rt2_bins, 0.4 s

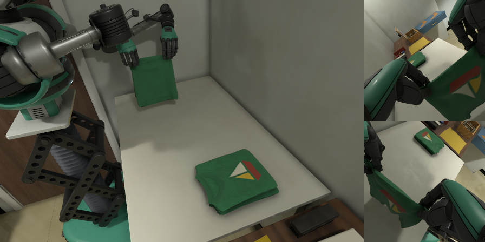R 357 150 1069, 9 24 -97, 20 -95 -22, 2, tips 15 34 125, 22 50 126, 4 52 125, -13 48 122, -28 49 109. L 504 154 1068, -17 -19 -97, 16 96 -22, 3, tips 15 -36 125, 22 -53 127, 3 -54 126, -13 -48 122, -27 -49 109. Base. Camera 305 -790 1419, 20 76 -62, 95 -31 -8

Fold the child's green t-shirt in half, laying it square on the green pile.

0 128 128 128 128 128 128 255 128 128 128 128 128 128 128 128 128 128 128 128 128 128 128 128 128 128 128 128 128 255 128 128 128 128 128 128 128 128 128 128 128 128 128 128 128 128 128 128
